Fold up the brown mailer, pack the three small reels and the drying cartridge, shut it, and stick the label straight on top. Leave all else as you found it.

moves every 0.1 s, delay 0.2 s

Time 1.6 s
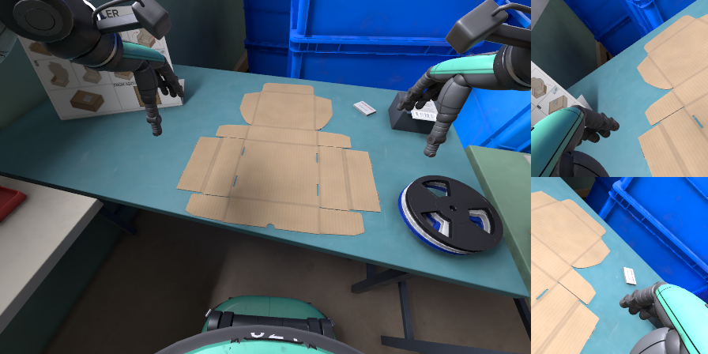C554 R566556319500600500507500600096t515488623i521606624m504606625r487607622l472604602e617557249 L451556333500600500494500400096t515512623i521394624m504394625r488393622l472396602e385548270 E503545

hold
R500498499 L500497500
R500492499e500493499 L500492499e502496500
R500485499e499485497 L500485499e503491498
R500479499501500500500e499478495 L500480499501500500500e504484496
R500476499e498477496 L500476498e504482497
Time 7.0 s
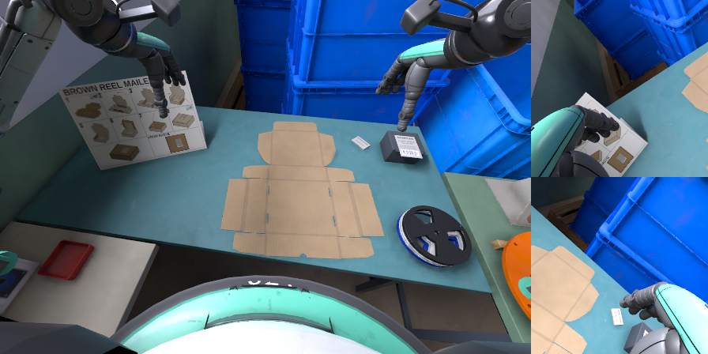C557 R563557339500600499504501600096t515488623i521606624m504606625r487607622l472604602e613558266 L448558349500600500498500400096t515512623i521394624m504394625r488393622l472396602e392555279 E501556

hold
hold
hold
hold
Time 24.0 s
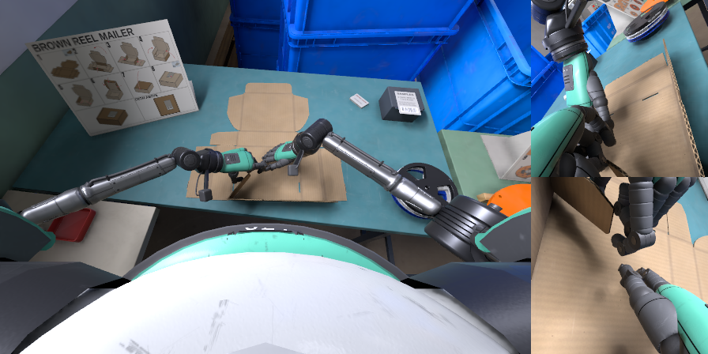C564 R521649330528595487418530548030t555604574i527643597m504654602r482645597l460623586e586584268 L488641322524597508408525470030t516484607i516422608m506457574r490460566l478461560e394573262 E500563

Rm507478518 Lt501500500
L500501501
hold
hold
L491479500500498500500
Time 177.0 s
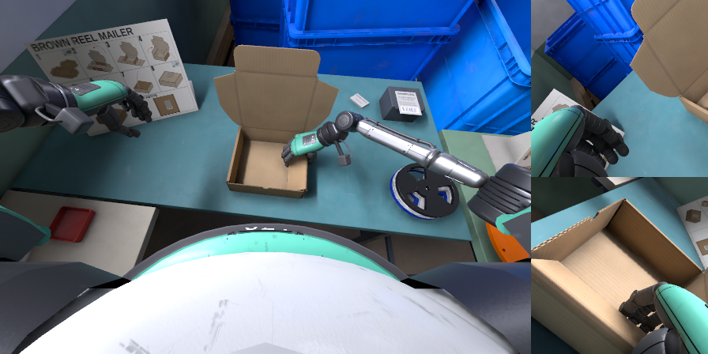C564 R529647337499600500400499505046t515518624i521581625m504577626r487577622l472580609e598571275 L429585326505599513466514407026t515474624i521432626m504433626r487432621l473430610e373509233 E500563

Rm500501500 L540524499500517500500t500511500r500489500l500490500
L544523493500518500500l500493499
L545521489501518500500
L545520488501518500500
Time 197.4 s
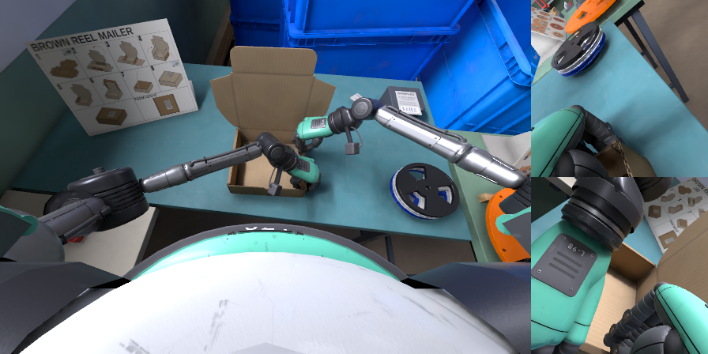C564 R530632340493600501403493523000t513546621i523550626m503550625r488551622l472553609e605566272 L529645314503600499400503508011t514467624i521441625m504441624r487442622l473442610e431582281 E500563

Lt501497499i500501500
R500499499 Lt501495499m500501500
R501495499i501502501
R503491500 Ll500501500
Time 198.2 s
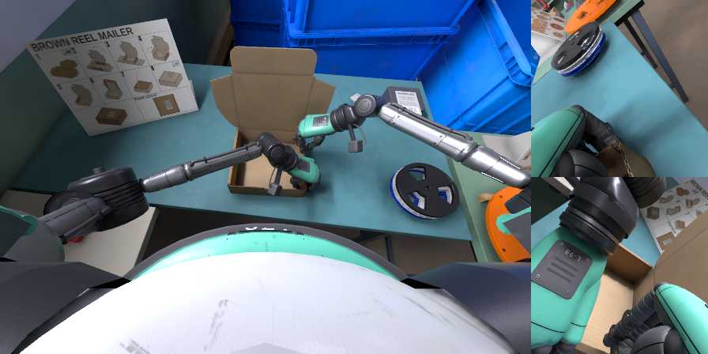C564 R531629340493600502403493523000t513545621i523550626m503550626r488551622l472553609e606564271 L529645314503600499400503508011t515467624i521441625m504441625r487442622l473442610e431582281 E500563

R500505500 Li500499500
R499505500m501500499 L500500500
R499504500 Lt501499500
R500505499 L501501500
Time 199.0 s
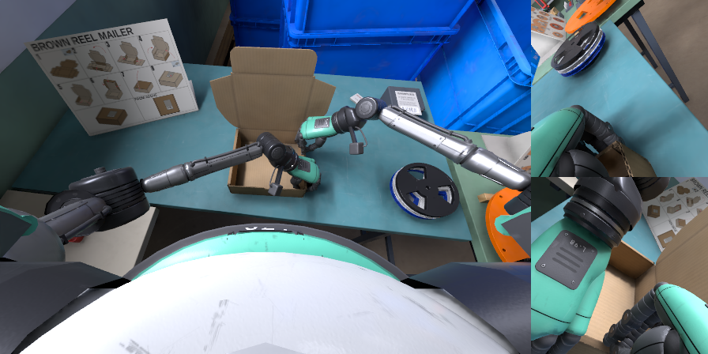C564 R533632341493600502403493523000t513544621i523550626m504549624r488551622l472553609e606565271 L529645314503600499400503508013t515469625i521440625m504441625r487443622l473443610e431582282 E500563

R501512498t500499500 L500502500
R502513498t500499500i499500500 L500502500
Rt501506498i499496498m500502502
Rt503519492i498488495m500496500r500498500l500499500
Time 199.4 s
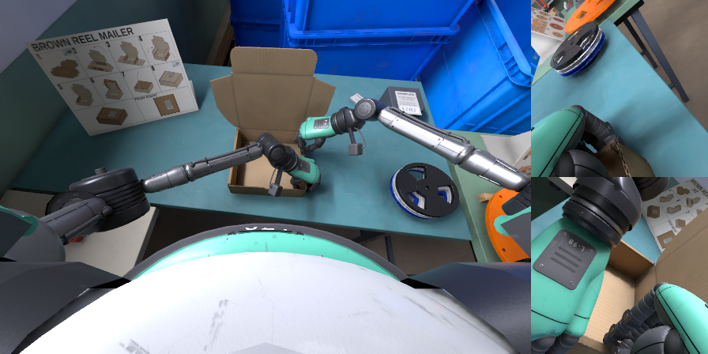C564 R532632341493600503403492523000t514543621i523550626m504547622r488551622l472553609e606566271 L529646314503600499400503508013t515469625i521440625m504441625r487443622l473443610e432583282 E500563

Rt502514496i498491496m500496501r500496500l500496500
R502512498t501508499i497495498m500497502
Rt501502501i496498499m501499502
hold
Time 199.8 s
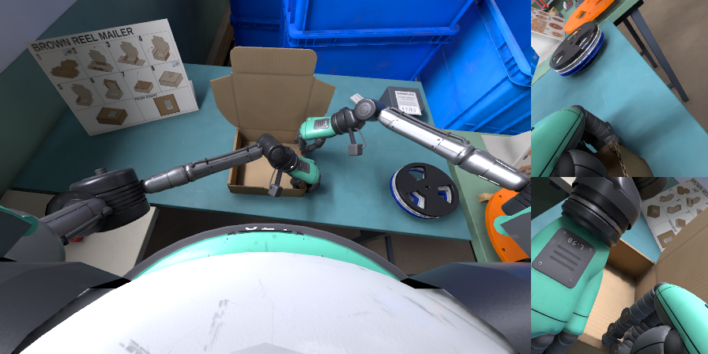C564 R532632341493600503403492523000t514546621i525549625m503546623r488549622l472552609e606566271 L529646314503600499400503508013t515469625i521440625m504441625r487443622l473443610e431583282 E500563

Rt501502500i498495498
hold
L500501502
L500501503
hold
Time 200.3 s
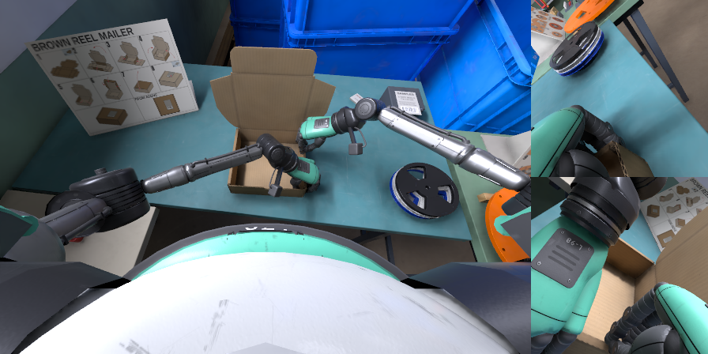C564 R532632341493600503403493523000t515546622i522553626m504545624r488547622l472549609e606566271 L529646314503600499400503508013t515469625i521440625m504441625r487443622l473443610e431583282 E500563

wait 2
R500515497
R500517497
R499519497
R499521497
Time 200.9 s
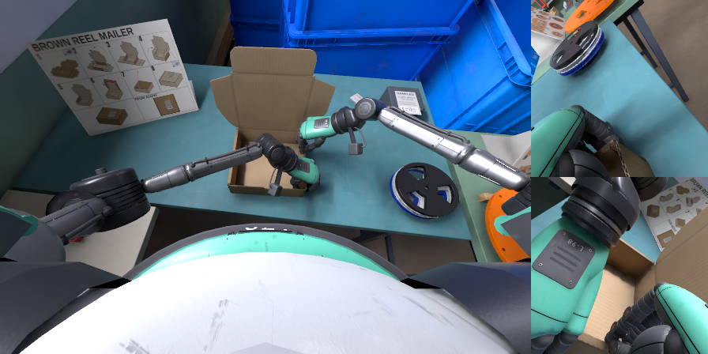C564 R532632342493600503403493523000t515546622i522553626m504545624r488547622l472549609e606566272 L529646315503600499400503508013t516469625i521440625m504441625r487443622l473443610e432583282 E500563

hold
hold
R499521497498499500500 L501501503t500495499i500502500
Lt500490497i500504499m500502499r500502499
L500501503t500489497i500505499
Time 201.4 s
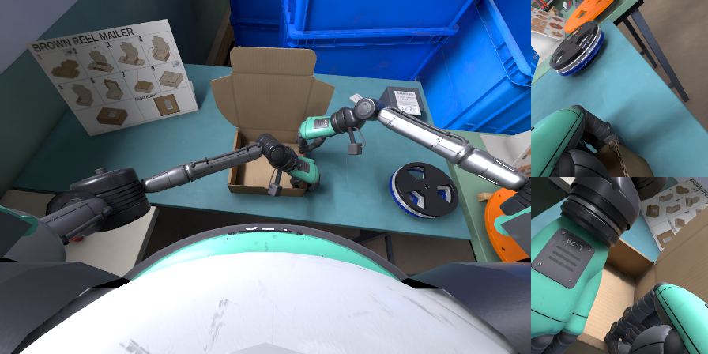C564 R532632342493600503403492523000t515546622i522552626m504545624r488547622l472549609e605566272 L529646315503600500400503508013t515469625i521440625m504441625r487443622l473443610e431583282 E500563

L500501503t500489497i500505499m500503499l500501500
L500501503
Rt501504500i499493498m500499500 L500502503l500502500
Li500504499m500502500
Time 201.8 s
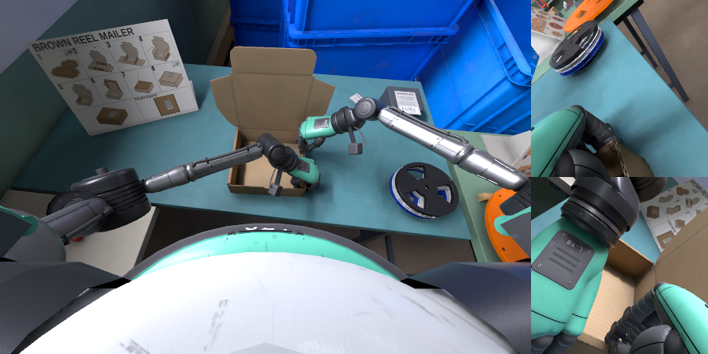C564 R532632342492600503403492523000t515546622i522552626m504545624r488547622l472549609e605566272 L529647315503600500400503508006t515464624i521443625m504443624r487444621l473443610e432583282 E500563

Rt501506499i499492497m500502500r500504500l500504500
Rt501505499m500503500
Rt501504499m500498500r500499500l500499500
Rt501501500i498493497m500498500
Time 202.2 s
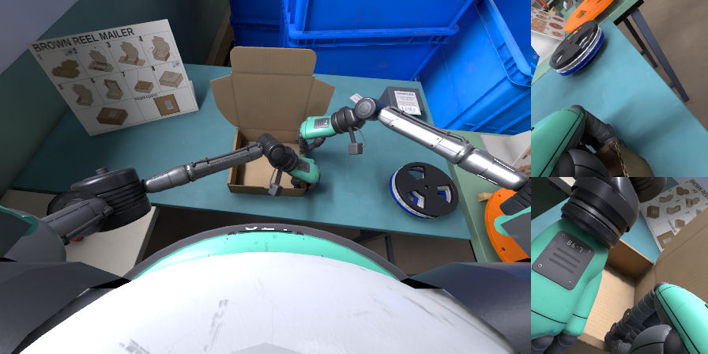C564 R532632342493600503403492523000t515547622i522553626m504546624r488547622l473550609e605566272 L529647315503600500400503508006t515464624i521444625m504443625r487444621l473444610e432583283 E500563

hold
Rt501502500
Rt501503500m501502500r500504500l500504500
Rt501504499i499492497 Lt501489496i499505498m500502499
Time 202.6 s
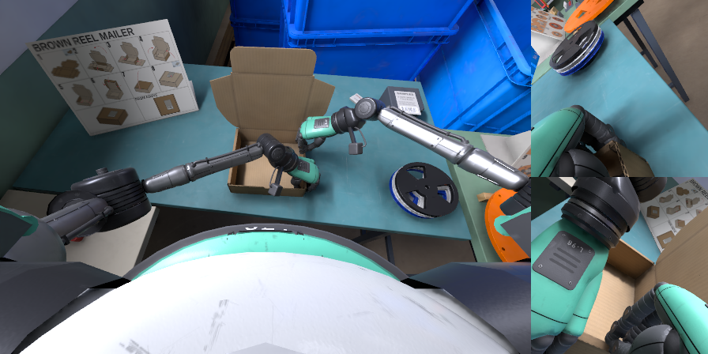C564 R532632342492600503403492523000t515547622i521553626m504546624r488547622l472549609e605566272 L529647315503600500400503508005t515464624i521444625m504444625r487444621l473444610e432583283 E500563

Rt501505499i499491497 Lt502481493i499509496m500504498r501502499
Ri499490497m500496500r500497500l500498500 Lt502479492i499510496r501503499
Rt501501500i499491497m500497500l500496500 L500503503m500505498l500501500
L500505503r500502499
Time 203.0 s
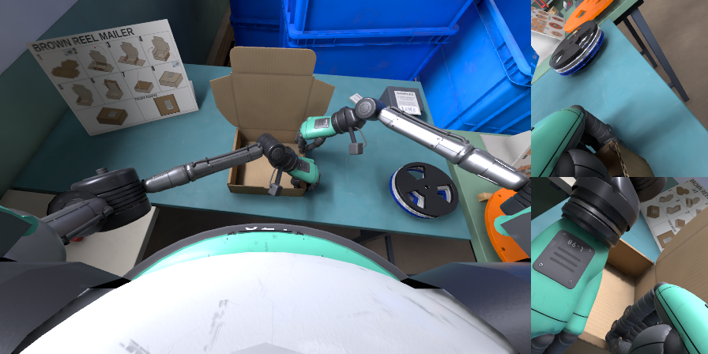C564 R533632342493600503403492523000t515548622i521554627m504548624r488551622l472553609e605566272 L529647315503600500400503508005t516464624i521444624m504444624r487444621l473444610e432583283 E500563

Rt501501500i499493497m500502500r500503500l500502500 L500507503l501502499
Rt501504499i499492497m500502500 L500508503
Rt501505499i499491497m500501500 L500510503r500501500
Rt501506499i499490497m500498500r500499500l500501500 L499511503
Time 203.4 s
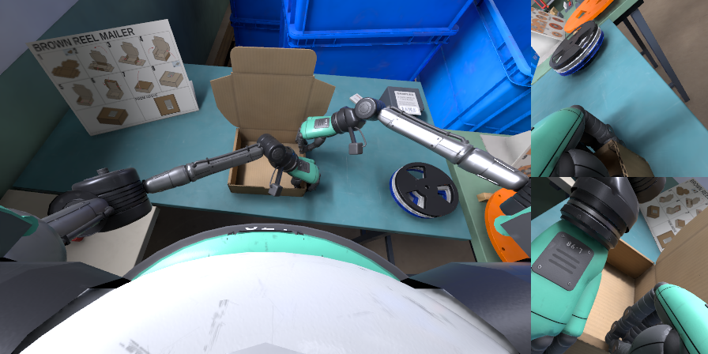C564 R533632342493600503403492523000t515547622i522554626m504547624r488548622l472550609e605566272 L530647315504600500400504508004t516464624i521445624m504445624r488445621l473445609e432583283 E500563

Rt501501500i499492497m500497500r500496500l500497500
hold
Rt501499501i499494498m500502501r500502500l500501500
Rt501503499i498492497m500502500
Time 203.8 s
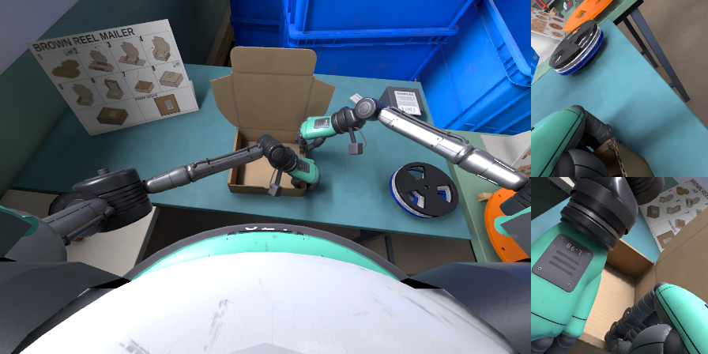C564 R533632342493600503403492523000t515548622i522553626m504547624r488548622l472551610e606566272 L530648316504600500400504508004t516464624i521445624m504445624r487445621l473446609e433583283 E500563

Rt501505499m500501500
Rt501505499i498490497
Rt502507498i499489496
Rm501499500 L500509502
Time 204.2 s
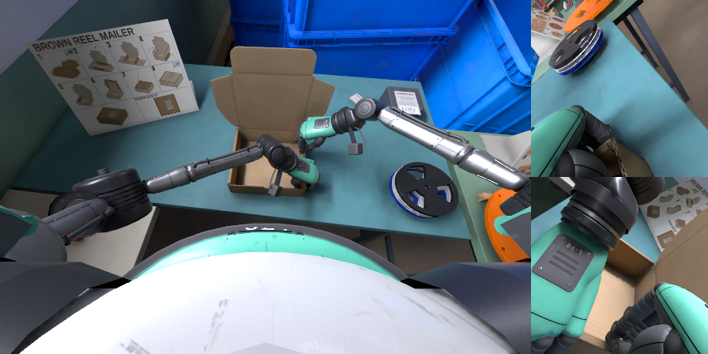C564 R533632342493600503403492523000t515548622i521554627m504548624r488551622l472553609e605566272 L530648316504600500400504508004t516464624i521445624m504445624r487445621l473446609e432583283 E500563

Rt502505498i499490496m501500500 L500510502
R498522498m501496500r500496500l500496500 L500511502
Rt501501500i499492497m500497500 L499512502
R498523497m500501500r500501499l500501500 L499512502
Rt501504499i499491497m500501500
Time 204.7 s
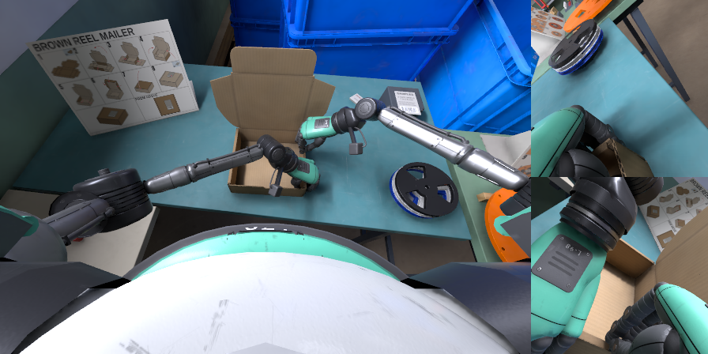C564 R533632342493600503403492523000t515548622i522554627m504548624r488551622l472553609e605566272 L530648316504600500400504508004t516464624i521445624m504445624r487445621l473446609e433583283 E500563

Rt501505499r500503500
Ri498490497m500498500r500499500l500500499
Rt501501500i499492497m500497500r500496500l500496500
Rm500499500r500498500l500497500
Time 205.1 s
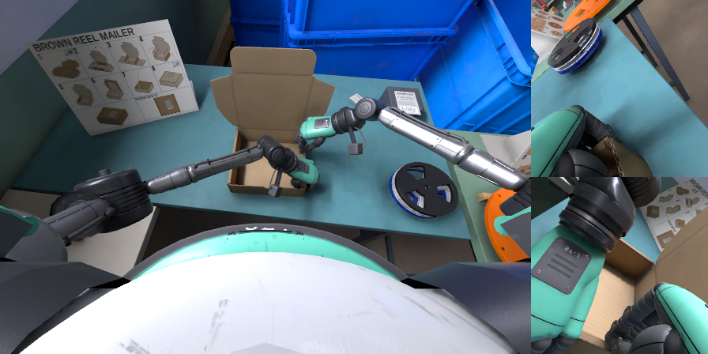C564 R533632342493600503403492523000t515548622i522554627m504548624r488551621l472553610e605566273 L530649316504600500400504508004t516464624i521445624m504445624r487445621l473446609e433583283 E500563

Rt501500500i499493497m500502500r500502500l500501500
Rt501502500i499493498 Lt501481493i500508497m501503499l499500500
Rt501505499i498492497m500501500 L500507502t501485495i500506498
R499523498t501502500i499493497m500497500r500497500l500497500 L500505502t500487496i500505499m500502500
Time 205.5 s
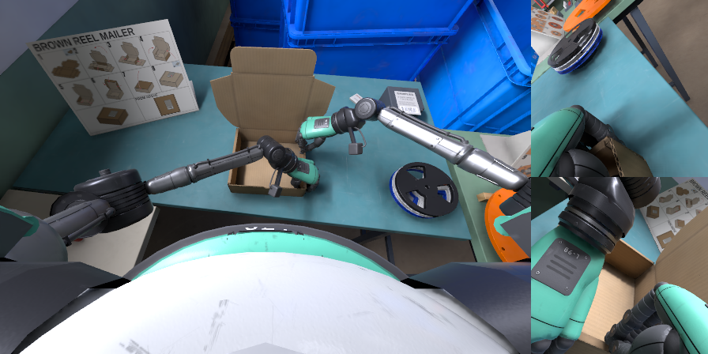C564 R533632342492600503403492523000t515547622i522553626m504547624r488549621l472550609e605566273 L530649316504600500400504508004t516464624i521445624m504445624r487445621l473446609e433583282 E500563

L500503502t500489497i499504499m500501500l500501500
Ri499492497 L499502502t500490497i499503499l501501500
Rt501502500m500501500r500502500l501503500 Lt500491497r500501500
Rt501503499i498491497 L500502502t500492498
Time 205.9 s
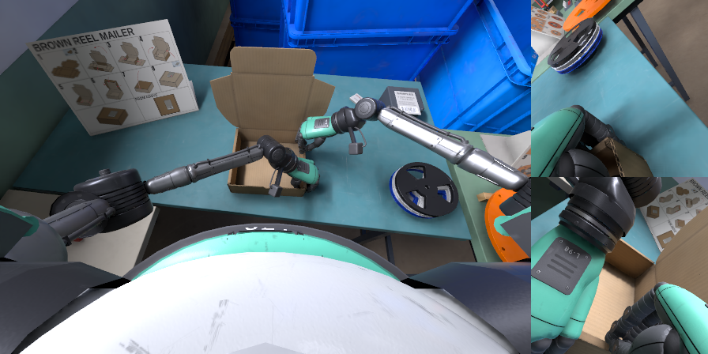C564 R533632342492600503403492523000t515548622i522554626m504547624r488548621l472550609e605566272 L529649316503600500400503508005t516464624i521444625m504444625r487444621l472445609e433583282 E500563

Rt501504499 Lt500493498i500503499r500501500
Rt500501500i499491497m500497500r500497500l500497500
Rr500497500
Lt500493498m500501499
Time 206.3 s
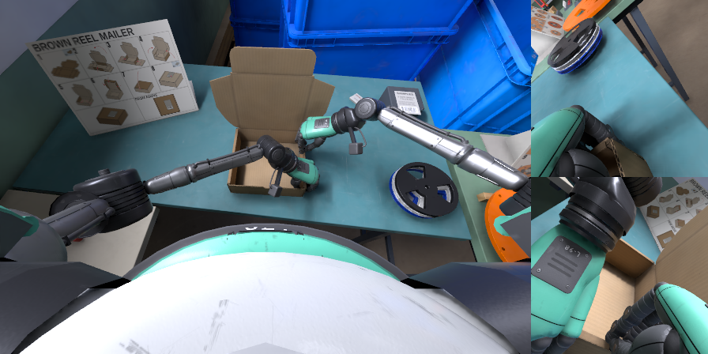C564 R533632342492600503403492523000t515548621i522555627m504547624r488550621l473552609e605566272 L529648315503600500400503508006t516465624i520444625m504444625r487444622l473445609e432583282 E500563

hold
hold
R499517497e498502501 Li500502499
R499512497
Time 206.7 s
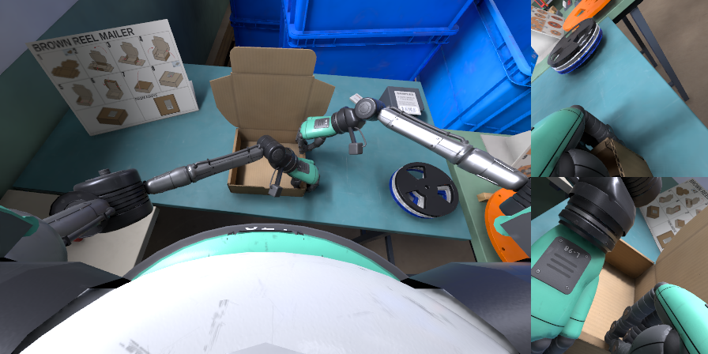C564 R532632342492600503403492523000t515548622i522554626m504546624r488547621l473549609e605566272 L529648315503600500400503508006t516465624i521444625m504444625r487444622l473445609e433583282 E500563

R499506497
R500500497m501503500r500504500l500504500
R500494498
R500489499t501504499
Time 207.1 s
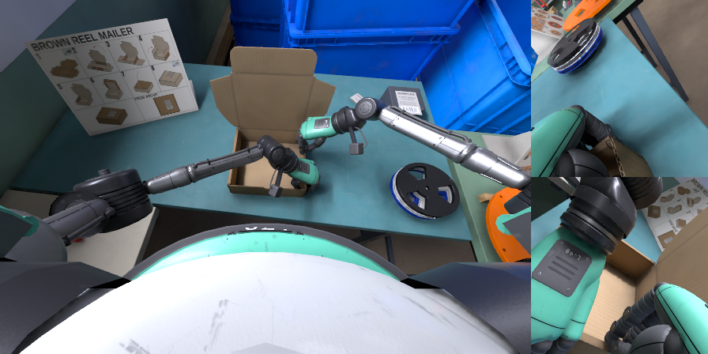C564 R533632341493600502403493522000t515547622i522553626m504546624r488547621l473549609e606565271 L530648314503600499400503508006t516464624i521444625m504444624r487444622l473445609e433583281 E500563

R500491500t501506498i498491496m500500499
Rt501507497i498490496m500499499
Rt501508497i498489496m500498499
Rt502508497
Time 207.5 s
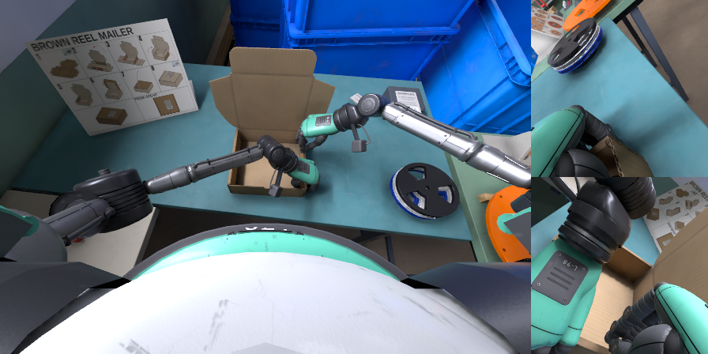C564 R532629340493600501403493522000t515548622i522554626m504549624r488551621l473552609e607564271 L529648314503600499400503508006t516464624i521444625m504444625r487444622l473445609e433583281 E500563

Rt502509496i498488495
Rt501507497i498489496
R501501500t500497501i499495499m500501501
R501502500i500495499
hold
Rt500497500i500495499m499502501
Rt499497500i500496499
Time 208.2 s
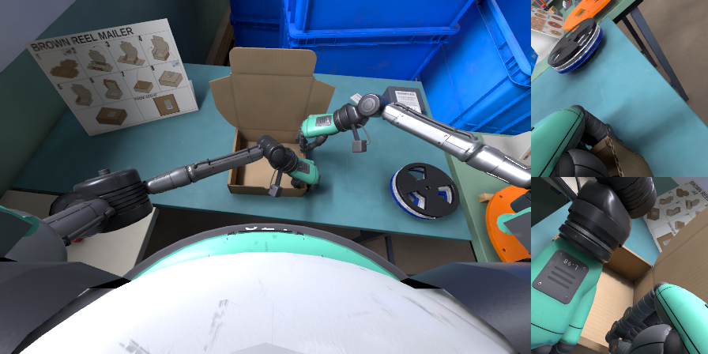C564 R533629340493600501403493522000t515547622i521555627m504549625r488551621l473552609e607564271 L530649314503600499400503508006t516464624i521444625m504444625r487444622l473445609e433583281 E500563

hold
hold
R511489499t500498500i500500499m500503500r500502500l499502500 Lt500497499i500501500m500501500
R523479497t500490501i501508501m500509501r500509501l499507501 L500499501t500499500i500501500m500501500r500501500l500500501
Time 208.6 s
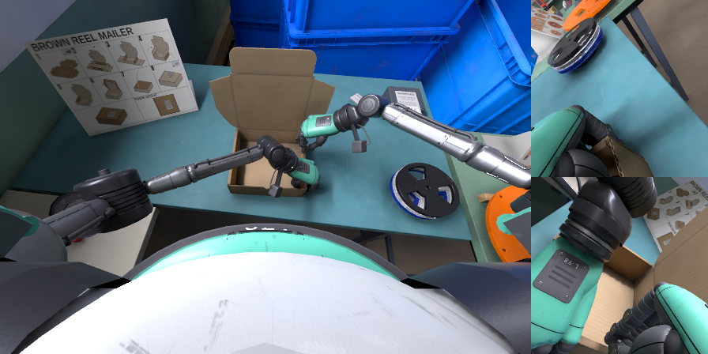C564 R533629340493600501403493522000t514545622i522552626m503549625r488551621l473552609e607564271 L530649314503600499400503508006t516464624i521444625m504444625r487444622l473445609e433583281 E500563

R531479493t500481501i501516501m500515500r500516501l499514501 L500498500t500501500i500499500m500499500r500499500l500499500
R533485489t500480501i500519500m500516500r500513500l500516500 L500498500t500502500i500498500m500498500r500498500l500498500
R534487488t500486500i499515499m500513500r500509499 L500497500t500502500i500497500m500497500r500497500l500497499
R532488489t500494500i499508499r500506499l501507499 L499496501t500502500i500497500m500497500r500496500l500496500
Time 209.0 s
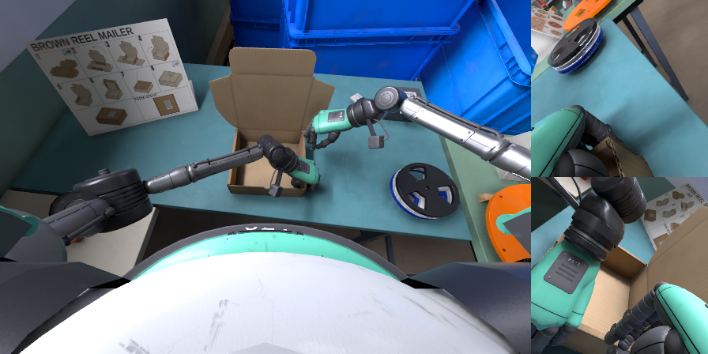C564 R541623338493600502403493522007t514536623i523557627m503558626r487559622l472559610e613559267 L529648314503600499400503508007t516466625i521443625m504443625r487444622l473445610e432583281 E500563

R520492493t501499500m501503500r500504500 Lt500508500i500491500m500491500r500488500l500492500
Ri500500499l500502500 L500499500m500491500r500491500l499487500
Lt499506500i500493501r500492500
hold
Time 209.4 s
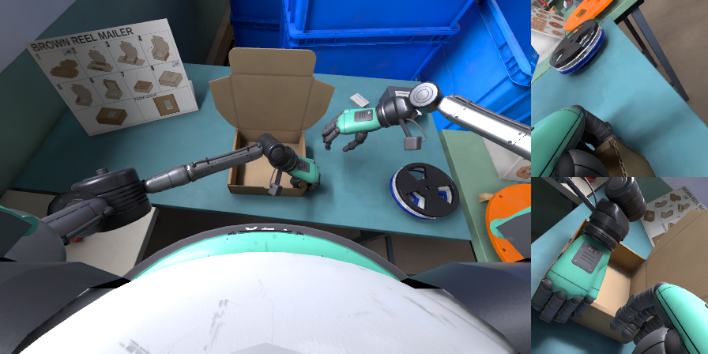C564 R553618334493600502403493522034t514522623i522571626m503570626r487569621l472571609e619552260 L529647315503600499400503508013t516468624i521440625m504440625r487440622l473441609e432583281 E500563

Rt500501501i499499500
R500500500 Ll500499500
hold
hold
hold
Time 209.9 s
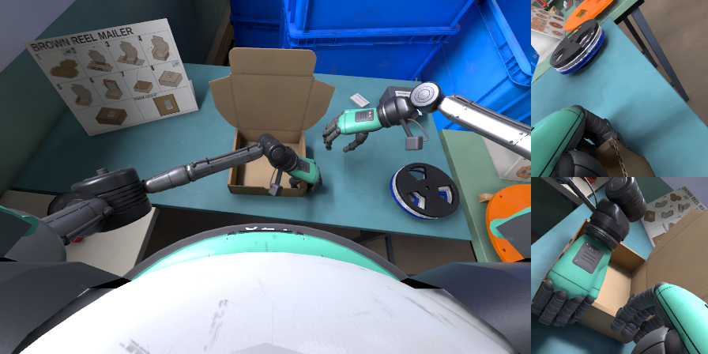C564 R553618334493600501403493522033t515523624i521570625m504570626r487570622l472572609e619552259 L529647314503600499400503508028t515475625i521431626m504432625r487431622l472429609e432583281 E500563

L500499499
hold
L499500499
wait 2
R504491498500508500500 L500481500t500498500i500501500m500501501r500502500l500501500
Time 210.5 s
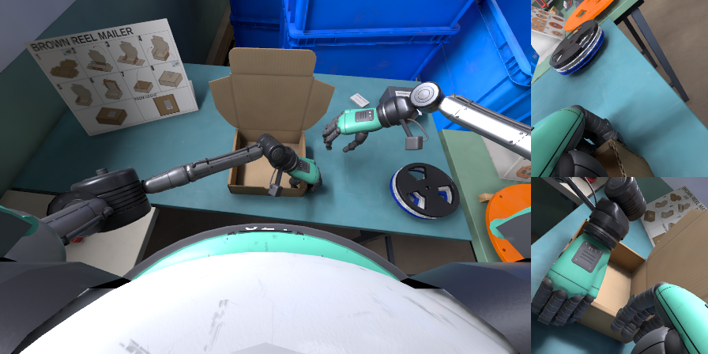C564 R553618334493600501403493522032t515524625i521570626m504570626r487570622l472572609e619552260 L529647314503600499400503508029t515475625i521431626m504432625r487431622l473429609e432583281 E500563

R509482496500516501500 L500462500
R511477494501519501500 L500453500t500499500m500501500e490487512
R510478494501519501500 L497456499500499500500l500501500
R510478495501519501500 L483465503500495499500
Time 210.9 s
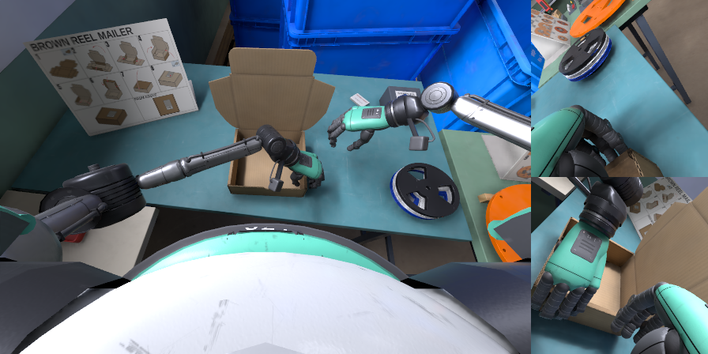C564 R556613333492600503407492537032t515524625i521570626m504570626r487570622l472572609e622548256 L529637314503600499400503508026t515474625i521432626m504432626r487432622l473429609e430581282 E500563

R510478495501519501500 L467475508499490497500
R509478495500519501500 L455482511499487496500
R508478495500518501500 L449485511500485496500
R509478495501518501500 L447487511500484496500
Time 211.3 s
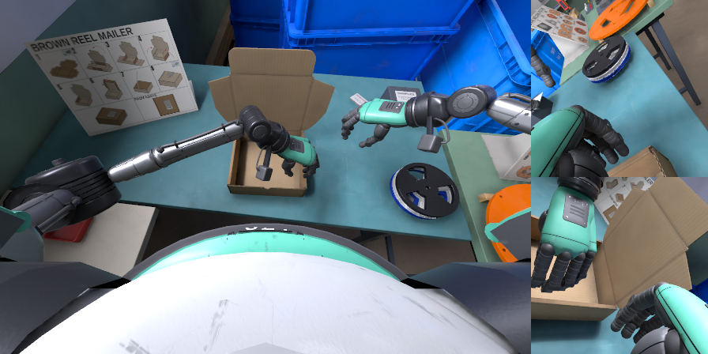C564 R560603331493599507422490561032t515524625i521570626m504570626r487570622l472572609e626536247 L520622316506600500400506498026t515474625i521432626m504433625r487433622l473430609e420577283 E500563

R510478494501519501500 L448487511500484496500
R510478495500519501500 L449486511500484497500
R510478496500519501500 L450485510500484498500
R511479498500519501500 L451483507500482499500
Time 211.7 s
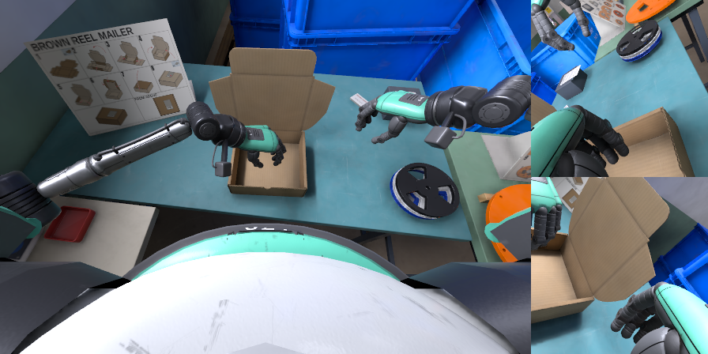C564 R564594329494599510442488580032t515524625i521570626m504570626r487570622l472572609e628524240 L498616321512599503404513475026t515474625i521432626m504433625r487433622l473430609e400572273 E500563

R512481501501518501500 L453480504500481500500
R508488502501511500500 L455479502500481500500
R503496501500504500500 L455479502500481500500
R500500500 L455479503499481500500
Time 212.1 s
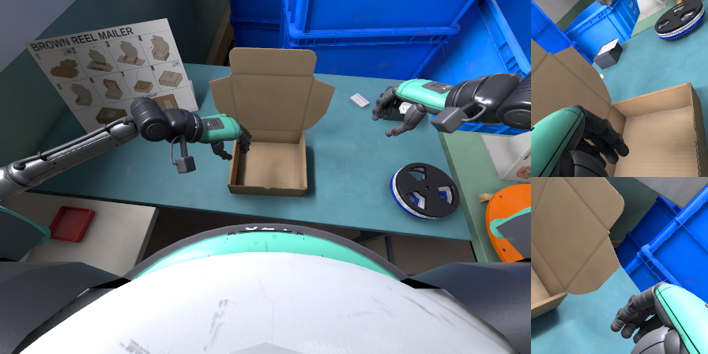C564 R569585329495599513465486593032t515524625i521570626m504570626r487570622l472572609e627516234 L477608324513599507414515450026t515474625i521432626m504433625r487433622l473430609e385561261 E500563

L455479503499482501500
L455479503500482501500
L454479503500481500500
L453479505499481500500
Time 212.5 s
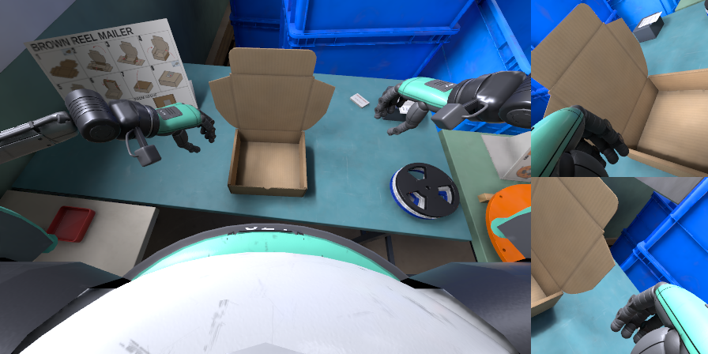C564 R569585329495599513466486593032t515524625i521570626m504570626r487570622l472572609e627515234 L457599325510599510431514429026t515474625i521432626m504433625r487433622l473430609e374543250 E500563

L453480506499481500500
R499499497 L454479504500481500500e504454478
R497499495 L459479499500482501500
R498499495 L475486498500489501500
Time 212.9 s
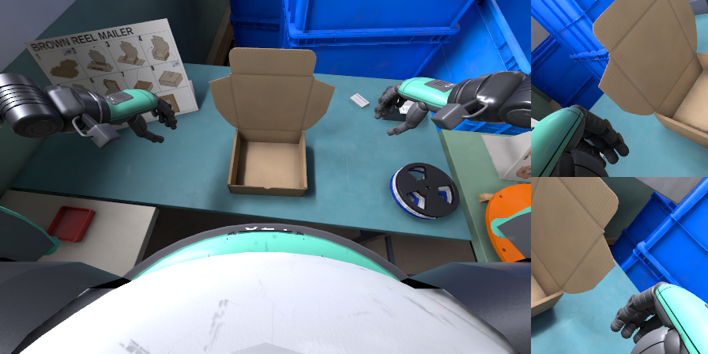C564 R569585329495599513466486593032t515524625i521570626m504570626r487570622l472572609e627515234 L437590327507599512454514412026t515474625i521432626m504433625r487433622l473430609e371520240 E500563

hold
L499500500
hold
hold
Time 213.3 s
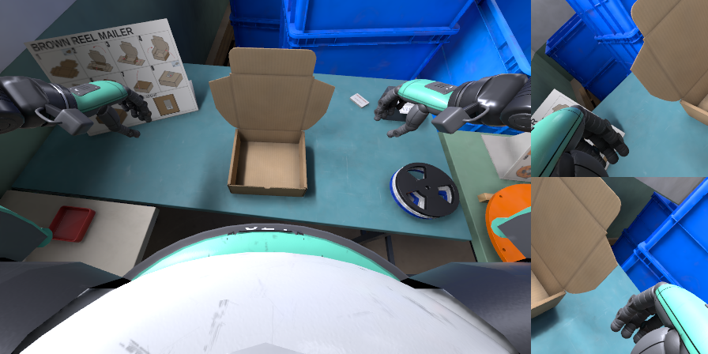C564 R569585327496599513466486593032t515524625i521570626m504570626r487570622l472572609e627514233 L429585327505599513466514407026t515474625i521432626m504433625r487433622l473430609e373508234 E500563

hold
R500499500
hold
R500499500
hold
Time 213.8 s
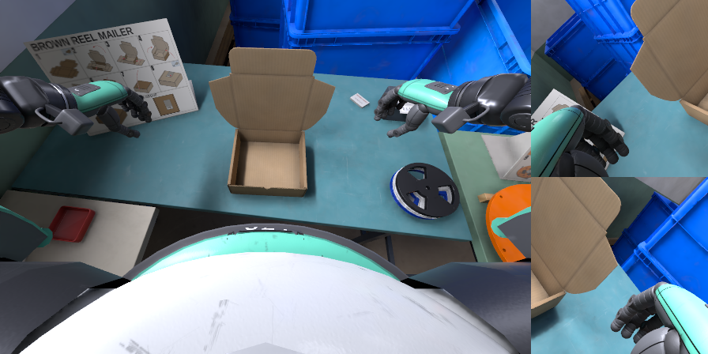C564 R569585327496599513466486593032t515524625i521570626m504570626r487570622l472572609e627514233 L429585327505599513466514407026t515474625i521432626m504433625r487433622l473430609e373508233 E500563

hold
R500501500 L500501500
R500506500e500508501 L500506500e500505501
R500514500499500500500e500513501 L500514500e501511502
R500521500e499516502 L500521500e501517502
R500525500e499517503 L500525501e501520503
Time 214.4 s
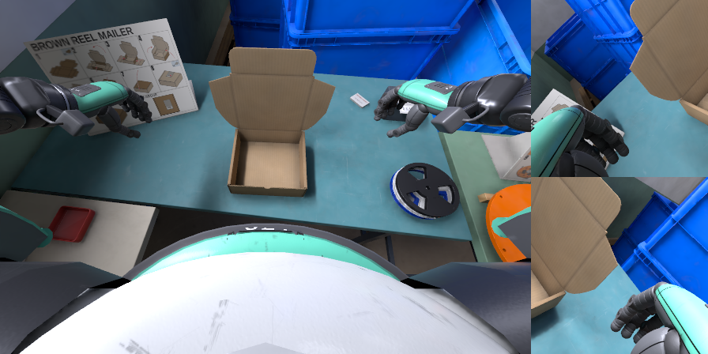C564 R569585327496599513466486593032t515524625i521570626m504570626r487570622l472572609e627515233 L429585327505599513466514407026t515474625i521432626m504433625r487433622l473430609e373509234 E500563

R500525501e499517503 L500525501e500520503
R500522500e499516503 L500523500499500500500e501518503
R500520499e499515502 L500520499e501516502
R500517500e499513501 L500516499e502514501
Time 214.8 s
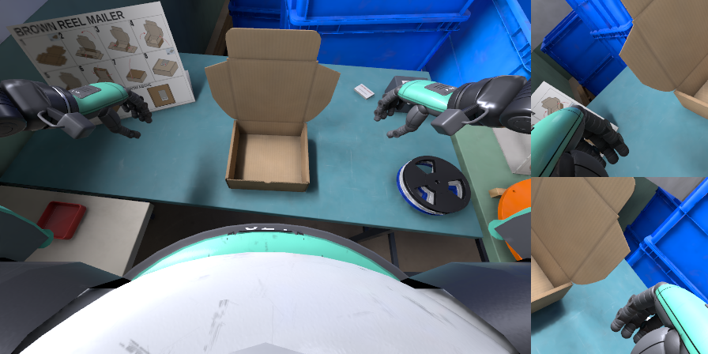C565 R569586325496599512466487593032t515524625i521570626m504570626r487570622l472572609e627513233 L428587325505599513466514407026t515474625i521432626m504433625r487433622l473430609e373508233 E500563

R500517500e498513502 L500516500e502514500
R500521500e498514502 L500520500e502516502
R500520500e498515502 L500521500e502516502
R500518500e498513502 L500519500e502515501
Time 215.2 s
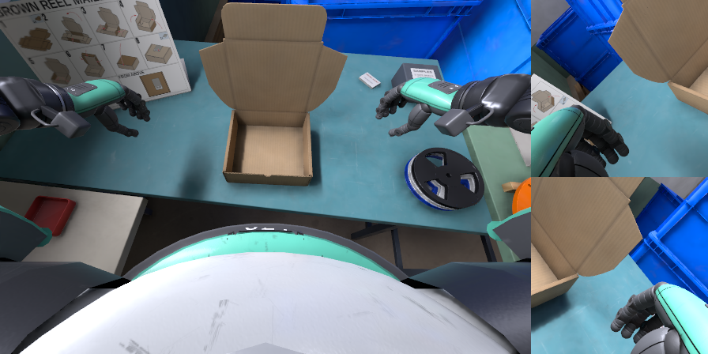C566 R569586323496599512466487593032t515524625i521570626m504570626r487570622l472572609e626510232 L428586323505599512466513407026t515474625i521432626m504433625r487433622l473430609e373505232 E500563

R500518500e498512502 L500518500e502514501
R500519500e498513502 L500518500e503514502
R500519500e497512502 L500518500e503514501
R500515500e496509500 L500515500e505511499
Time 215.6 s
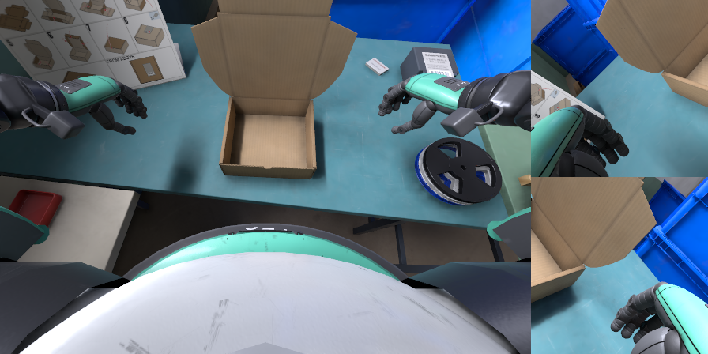C568 R569585321496599512466487593032t515524625i521570626m504570626r487570622l472572609e625506230 L428586320505599512466513407026t515474625i521432626m504433625r487433622l473430609e374503230 E500563

R500509500e494502500 L500509500e505505499
R500502500e496497500 L500502500501500499500e503500499
Re499496501 Le500499499
hold
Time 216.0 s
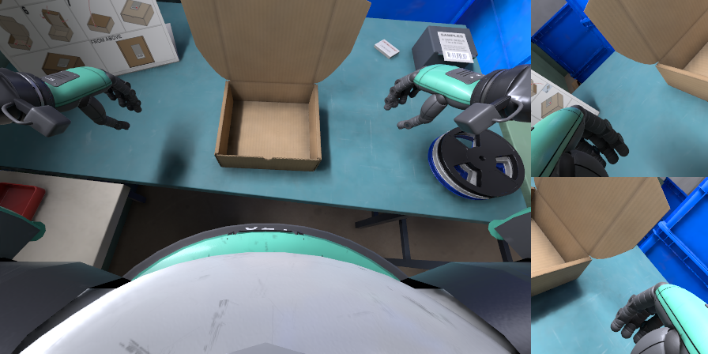C570 R569582317496599512466487593032t515524625i521570626m504570626r487570622l472572609e624500227 L428582316505599512466513407026t515474625i521432626m504433625r487433622l473430609e376497226 E500563

hold
hold
Ri500501500m500499500
Rt500495501i499507501m500494497r500498499
